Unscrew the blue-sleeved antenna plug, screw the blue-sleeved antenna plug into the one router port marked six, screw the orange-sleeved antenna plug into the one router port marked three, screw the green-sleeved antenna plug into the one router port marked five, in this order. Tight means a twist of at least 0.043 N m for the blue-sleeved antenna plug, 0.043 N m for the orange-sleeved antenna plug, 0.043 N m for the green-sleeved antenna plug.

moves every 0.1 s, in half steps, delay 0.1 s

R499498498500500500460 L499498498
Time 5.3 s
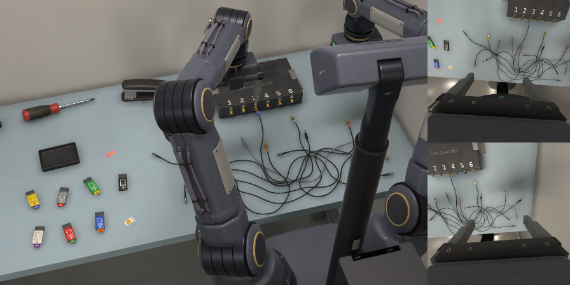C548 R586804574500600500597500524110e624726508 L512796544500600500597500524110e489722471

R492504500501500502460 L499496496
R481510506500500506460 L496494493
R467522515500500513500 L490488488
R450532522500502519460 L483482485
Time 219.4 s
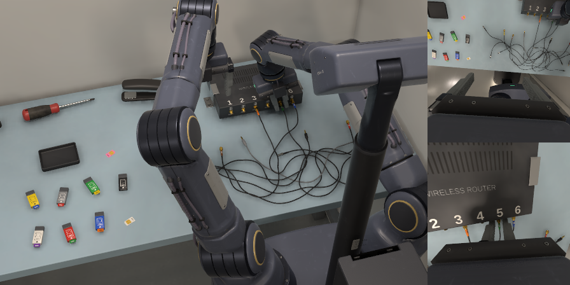C548 R548854597528596507593471523016e567761535 L495776530500600500597500524110e484721452

R501498497509498463500
R501498497507498475500
hold
hold
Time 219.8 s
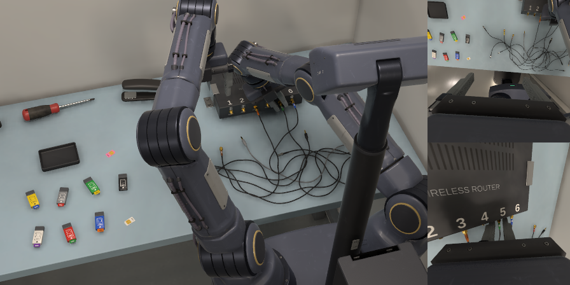C548 R548854597548587512584451521016e559767532 L495776530500600500597500524110e484721452

R504500499500500500484
hold
hold
hold
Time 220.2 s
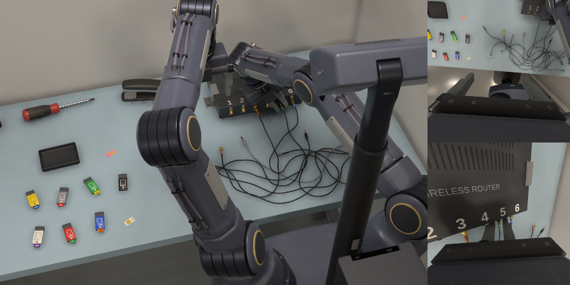C548 R548854597548587512584450521008e559767532 L495776530500600500597500524110e484721452

hold
hold
hold
hold
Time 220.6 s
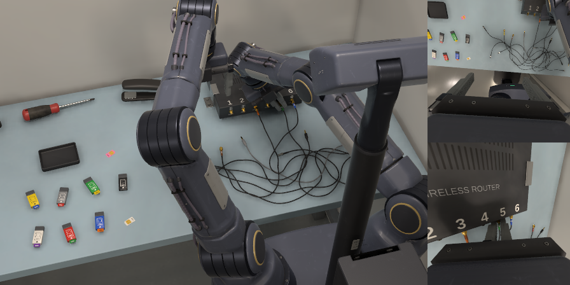C548 R548854597548587512584450521007e559767532 L495776529500600500597500524110e484721452

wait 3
R502500499
hold
hold
R502500499496500514500
R502500499492500528500
R502500499492500536500
R502500499492500534500
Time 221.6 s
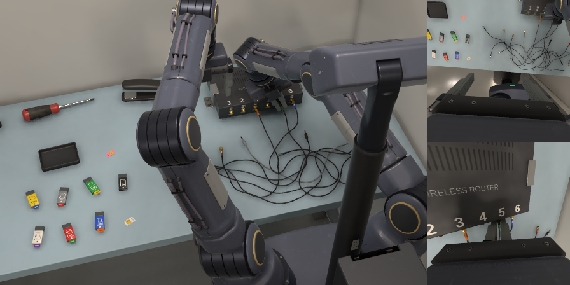C548 R548854597533594509591465523007e566762534 L495776529500600500597500524110e484720452

R502500499492500534500
R502500499490500535500
R502500499492500534500
R502500499492500534500
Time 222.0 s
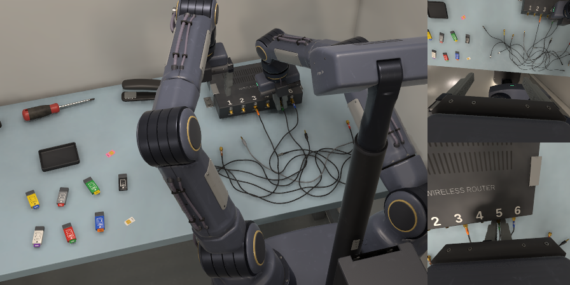C548 R548854597509600502597491524007e578757538 L495776530500600500597500524110e484721452

R502498499493500532500
R502498499494500527500
R502498499495500525500
R502498499495500523500
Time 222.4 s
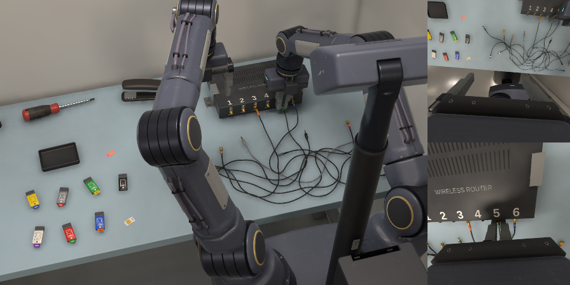C548 R548854597489599497596511524007e589755541 L495776530500600500597500524110e484721452

R502498499493500525500
R502498499493500525500
R502498499493500525500
R502496499493500525500
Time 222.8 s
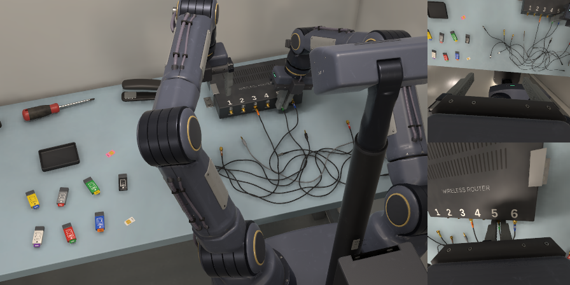C548 R547854597472596493593529523008e598757544 L495776530500600500597500524110e484721452

R502496499495500525500
R502498499495500523500
R503498501497500516500
hold
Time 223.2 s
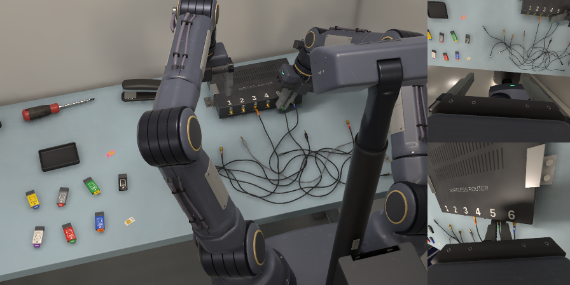C548 R547854597457590489587544522008e606760546 L495776530500600500597500524110e484721452

hold
R503498501502502499510
R503498501502500499508
R503498501500500500500
hold
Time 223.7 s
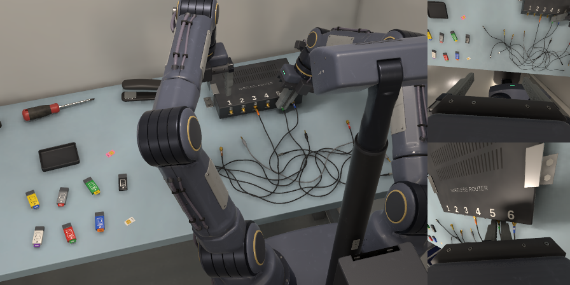C548 R547854597457590489587544522009e606760546 L495776530500600500597500524110e484721452

hold
hold
R501496497
R506488498
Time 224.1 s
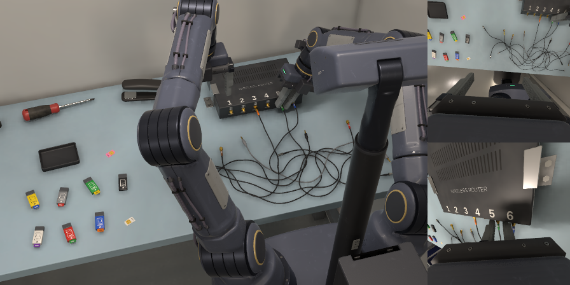C548 R548854597457590489587544522016e606760546 L495776530500600500597500524110e484721452

R512476498
R516460497503500495500
R517446495503500489500
R513442488506500479500
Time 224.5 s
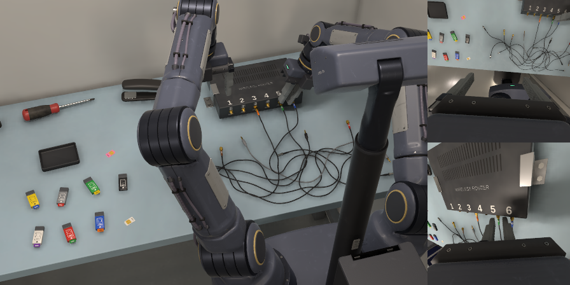C548 R550846597460591490589541522016e607754543 L495776530500600500597500524110e484721452

R510442480507500470500
R505444475509500468500
R505444475509500468500
R508446479507500468500
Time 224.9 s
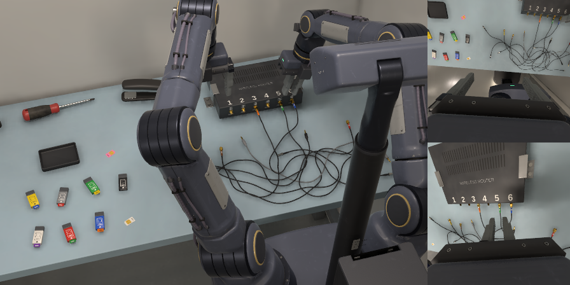C548 R552835593481598496595520524016e599744534 L495776530500600500597500524110e484721452

R506448479507500468500
R505460484505500475500
R502472487503500484500
R504486492501500491500
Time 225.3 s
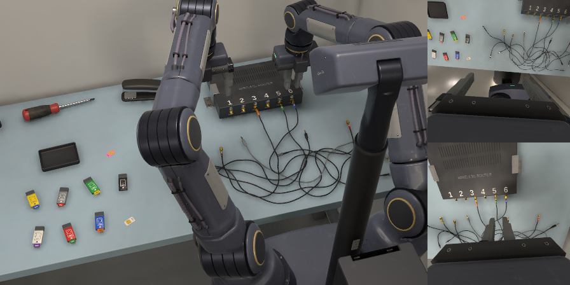C548 R553826590498600499597502524016e593739528 L495776530500600500597500524110e484721452

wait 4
R499498498
hold
R499498496
hold
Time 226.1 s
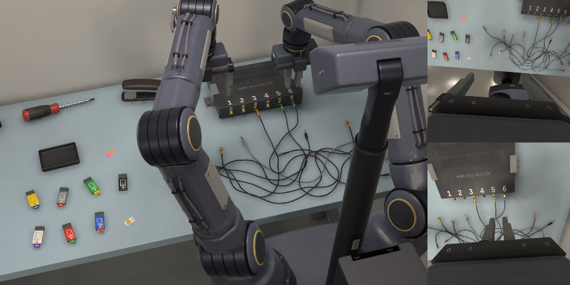C548 R553826590500600500597500524016e593739528 L495776530500600500597500524110e484721452

hold
hold
hold
hold
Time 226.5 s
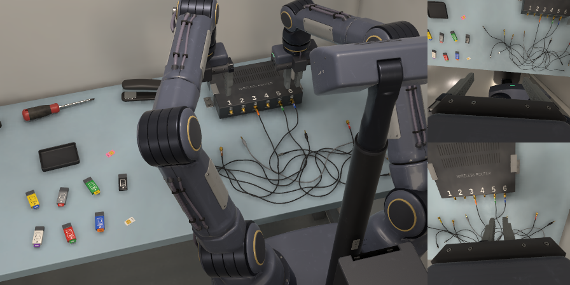C548 R552826589500600500597500524016e593739528 L495776530500600500597500524110e484721452

hold
hold
hold
hold
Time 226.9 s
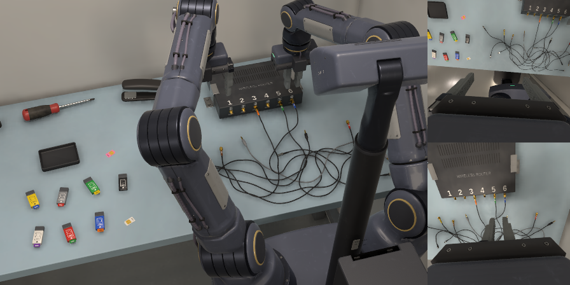C548 R552826589500600500597500524016e593739528 L495776530500600500597500524110e484721452

done
